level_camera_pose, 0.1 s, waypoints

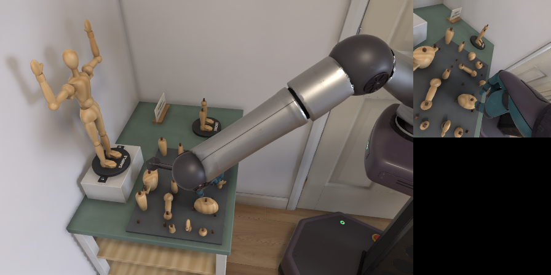R -18 626 481, 0 100 1, 27 -1 96, 7, tips 15 31 124, 15 63 125, 7 44 74, -10 40 66, -21 39 60. Camera 745, -1 67 74, 100 1 0
R495657370500600501527499596007t500500500i500500500m500500500r500500500l500500500

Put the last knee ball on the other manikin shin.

R495666353500600500528500596007t500498500
